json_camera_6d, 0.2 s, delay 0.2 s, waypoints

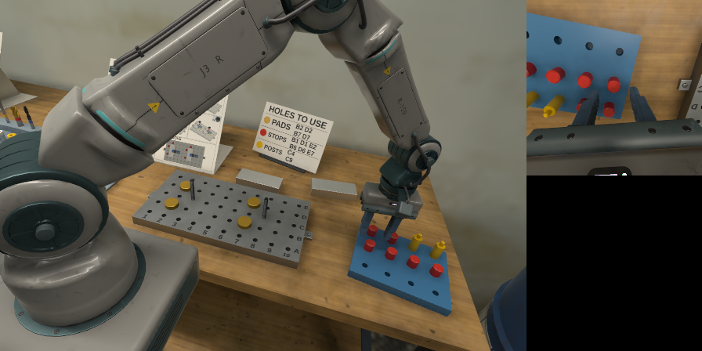R 260 130 671, -9 81 59, -98 -17 7, 45. Base. Camera 552, 9 -81 -58
{"arm": {"position": [0.260, 0.130, 0.671], "rotation": [-0.158, 0.569, -0.807, -0.983, -0.166, 0.075], "gripper": 0.045}, "base": [0.000, 0.000, 0.000]}

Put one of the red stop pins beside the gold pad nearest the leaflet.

{"arm": {"position": [0.259, 0.133, 0.673], "rotation": [-0.151, 0.571, -0.807, -0.985, -0.157, 0.073], "gripper": 0.045}, "base": [0.000, 0.000, 0.001]}
